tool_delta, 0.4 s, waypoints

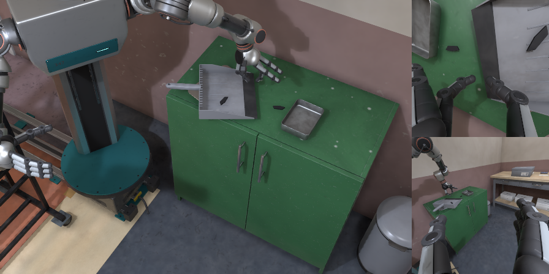R -439 1068 819, 97 16 19, 19 1 -98, 126, tips 0 -75 145, 23 74 147, 0 74 147, -23 74 147. L 175 1290 1321, 24 97 -9, -93 26 25, 17, tips 0 19 145, 23 -101 130, 0 -16 147, -23 -103 129. Base. Camera 2180, 0 78 63, 100 0 0

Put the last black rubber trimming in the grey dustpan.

R500500500 L510473506492496446506t500503500i500498498m500497500r500499500
